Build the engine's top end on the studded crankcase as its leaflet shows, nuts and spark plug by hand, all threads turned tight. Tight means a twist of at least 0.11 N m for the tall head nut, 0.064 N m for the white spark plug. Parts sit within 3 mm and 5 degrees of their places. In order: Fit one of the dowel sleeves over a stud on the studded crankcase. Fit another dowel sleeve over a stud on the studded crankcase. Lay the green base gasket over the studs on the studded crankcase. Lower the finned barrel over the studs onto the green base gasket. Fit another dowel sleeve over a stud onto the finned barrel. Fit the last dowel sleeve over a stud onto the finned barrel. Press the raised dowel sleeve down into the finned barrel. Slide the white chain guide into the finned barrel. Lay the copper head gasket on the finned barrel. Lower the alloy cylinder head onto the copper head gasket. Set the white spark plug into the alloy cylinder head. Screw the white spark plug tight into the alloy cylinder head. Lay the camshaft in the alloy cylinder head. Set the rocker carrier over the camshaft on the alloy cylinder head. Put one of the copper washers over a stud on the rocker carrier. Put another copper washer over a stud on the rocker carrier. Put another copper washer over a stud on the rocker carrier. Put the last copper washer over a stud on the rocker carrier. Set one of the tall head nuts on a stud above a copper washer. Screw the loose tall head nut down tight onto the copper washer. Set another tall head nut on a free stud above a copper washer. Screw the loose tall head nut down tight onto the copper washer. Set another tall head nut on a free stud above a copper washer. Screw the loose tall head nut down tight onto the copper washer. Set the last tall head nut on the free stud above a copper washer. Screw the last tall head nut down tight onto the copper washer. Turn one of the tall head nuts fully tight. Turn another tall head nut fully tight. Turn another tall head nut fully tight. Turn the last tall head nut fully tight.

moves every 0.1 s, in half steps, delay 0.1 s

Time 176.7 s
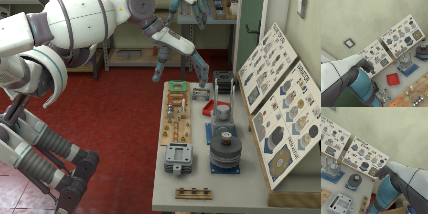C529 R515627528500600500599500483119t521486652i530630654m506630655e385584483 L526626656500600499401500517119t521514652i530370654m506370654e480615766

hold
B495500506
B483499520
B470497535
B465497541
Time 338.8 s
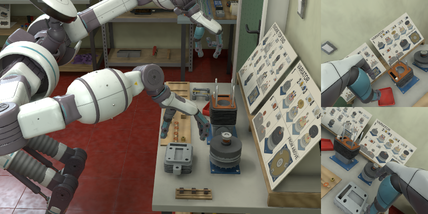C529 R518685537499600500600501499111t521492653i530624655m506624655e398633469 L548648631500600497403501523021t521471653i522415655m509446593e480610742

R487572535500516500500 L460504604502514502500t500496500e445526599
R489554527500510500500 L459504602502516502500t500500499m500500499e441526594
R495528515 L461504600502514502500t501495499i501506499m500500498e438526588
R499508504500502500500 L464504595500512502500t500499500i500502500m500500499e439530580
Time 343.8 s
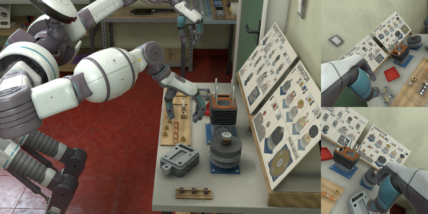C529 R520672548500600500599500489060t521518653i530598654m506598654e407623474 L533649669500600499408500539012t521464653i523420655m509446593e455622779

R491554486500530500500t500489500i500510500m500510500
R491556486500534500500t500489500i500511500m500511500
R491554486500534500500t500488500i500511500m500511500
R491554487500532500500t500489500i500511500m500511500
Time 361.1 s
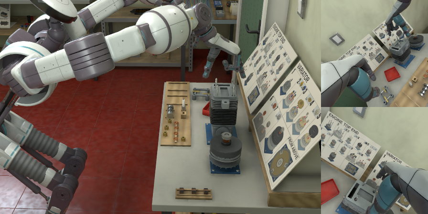C529 R560652589499600501600501495079t521491653i521625654m508554593e452600510 L532652667500600498406501534012t521464653i523420655m509446593e456622778

R458480413500488500500t500512500i500491500e439524433 L482556451503466495500
R454486405500486500500t500510500i500492499e432532428 L482558451501464496500
R453492401500486500500t500510500e429536431 L483558455501462496500e543488450
R453496401500486502500t500509497i500496499e428538435 L483558457501462496500e548488443
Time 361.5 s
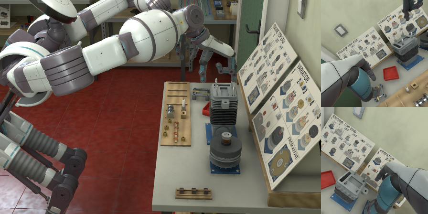C529 R550648568500600501600500505055t521508653i521612655m508554593e435606492 L528666656503600499400503506012t521464653i523420655m509446593e465621769

R452496404500486502500t501510491i500493500e428540439 L483556455501462494500e550494435
R452498402500486500500t502510485i500491496e430542445 L485558454503464493500e553498428
R452500402500486502500t502509483i501490490e428544449 L485562454503464495500e555502421
R453502401498484502500t501507488i502490485e432544457 L485562456501462496500e557508417
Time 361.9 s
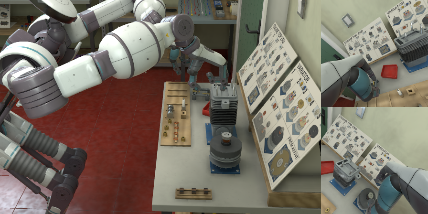C529 R540648550500600501599500515038t523520642i522602652m508554593e423613483 L525677647507600501402507482012t521464653i523420655m509446593e473620758

R454502403498484502500t501507495i503491485e433542463 L485562458501464496500e555514417
R454504405500486502500t500509499i502491491e436542466 L487560464502470498500e544518424
R457504411500490500500t500510500i501491496e441540471 L488552470502476498500e532504434
R463502426498492500500t500506499i501491499e453532479 L493530483502486500500e516492458
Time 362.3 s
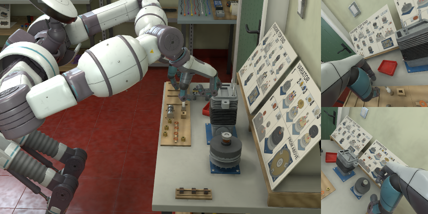C529 R530648529500600501597500526022t524530634i525590636m508554593e408623474 L522690639509600503410509458012t521464653i523420655m509446593e484623742

R470502445498494502500 L497510495
R484500471t501500500i501495500
Rt500499500i500496500
Rt500501500i500497500
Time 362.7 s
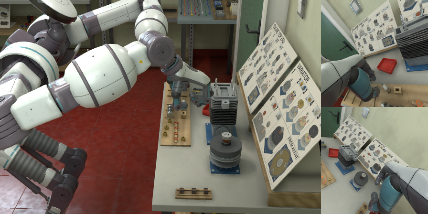C529 R525649519500600501596500529013t524534633i526581635m508554593e400628470 L521693637509600504411510454012t521464653i523420655m509446593e486622736

R502502500500500500500t500503500i500498500
Rt500500499
Rt499500500 L502502500
Rt499500500 L511514494
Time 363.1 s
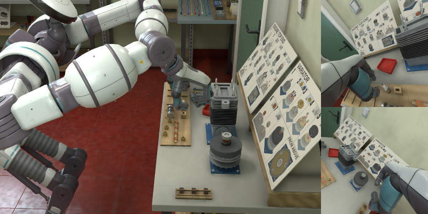C529 R525649519500600500596500529011t524535633i526579636m508554593e400628470 L521693637509600504411510455012t521464653i523420655m509446593e486622736

Rt501503499i501496498m500500499 L518530490
Rt500501500i500499500m501500500 L516546491
Ri500499500 L511552494e510522488
Rt500501501i500502501m500500501 L505546497
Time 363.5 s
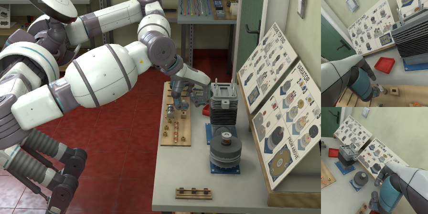C529 R525649519500600500596500529009t524537633i526577635m509554592e400628470 L524700636508600504411509455012t521464653i523420655m509446593e488626734

L502532500
Ri500501500 L498518500
hold
hold
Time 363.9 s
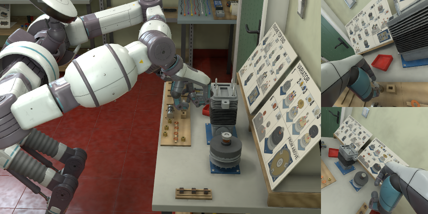C529 R525649519500600500596500529009t524538633i526579635m508554593e400628470 L524706636509600504411509455012t521464653i523420655m509446593e489630733

hold
L500500498
L499500496
hold
L500500498
hold
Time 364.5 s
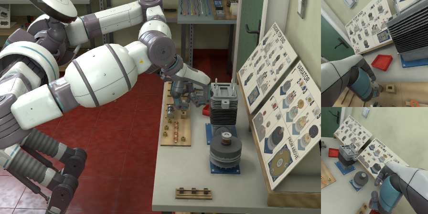C529 R525649519500600500596500529008t524538633i526579635m508554593e400628470 L524706635509600504411509455012t521464653i523420655m509446593e489630733

hold
Lt500499500
Lt500496500i500504500
hold
Lt500496500i500504500
Lt500497500i501504500
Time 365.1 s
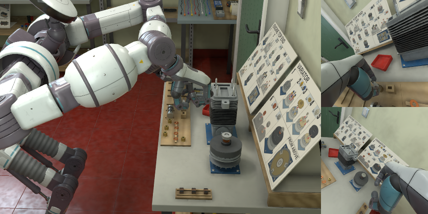C529 R525649519500600500596500529008t524538633i526579635m508554593e400628470 L524706635509600504411509455007t522461653i524423655m509446593e489630733

Lt500497500i501504500
Lt500497500i501504500
Lt500497500i500504500
Lt500497500i500504500
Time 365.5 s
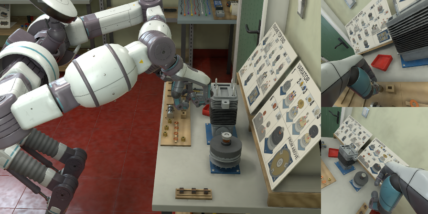C529 R525649519500600500596500529008t524538633i526579635m508554593e400628470 L524706635509600504411510455001t522457653i524427655m509446593e489630733

Lt500499500i500501500
Lt500496499i501504498m500500498
Lt500493498i501508497m500501496
hold
Lt501492498i501508498m500500496
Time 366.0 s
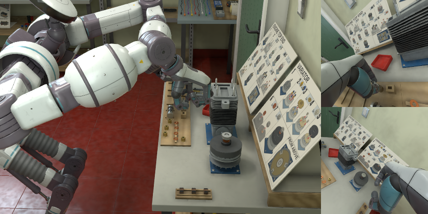C529 R525649519500600500596500529008t524538633i526579635m508554593e400628470 L524706635509600504411509455000t522457653i524429654m509446591e489630733

Lm500500496
Lm500500496
Lm500500496
L500498500
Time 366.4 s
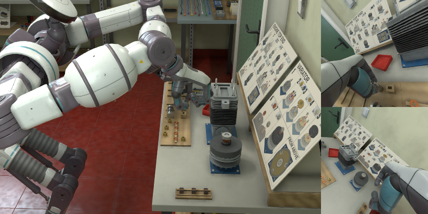C529 R525649519500600500596500529008t524538633i526579635m508554593e400628470 L524706635509600504411510455000t521456653i524429655m509446586e489630733

L500486500m500500496
L500470500
L500456500m500500497e493472504
L500448498m500499498
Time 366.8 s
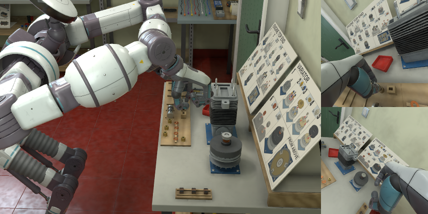C529 R525649519500600500596500529008t524538633i526579635m508554593e400628470 L524702635509600504411510455000t521456653i524429655m509446581e488627733

L501432496502500498500
L503418495e489454496
L506404491501500496500e487444495
L507396484503500495500m500499499e489444484
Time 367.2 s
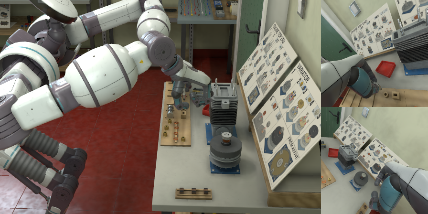C529 R525649519500600500596500529008t524538633i526579635m508554593e400628470 L525686634510599504412511455000t521456653i524429655m509445580e486617733

R500500500 L510394478505500495500e491446475
L514394471503500495500e490444469
L519398463503500495500e490444463
L522402457503500495500e493448455
